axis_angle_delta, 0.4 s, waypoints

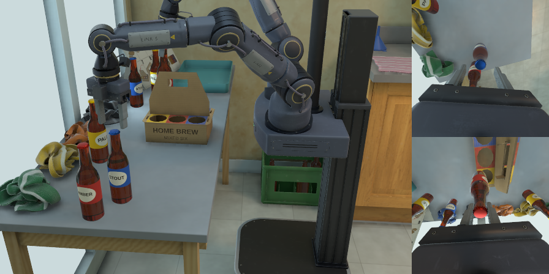R 533 -68 306, 21 0 -98, 2 100 0, 29. L 561 477 254, 0 0 -100, -93 37 0, 65. Base. Camera 177 1523 719, 11 -90 -43, -99 -12 -1

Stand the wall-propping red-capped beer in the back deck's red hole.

right position: -6.3 2.4 -0.4; rotation: -0.24 0.97 -0.01 0.4; gripper: 0.0
left position: 0.0 0.0 0.0; rotation: 0.77 -0.60 -0.20 0.1
base: 0.0 0.0 0.0
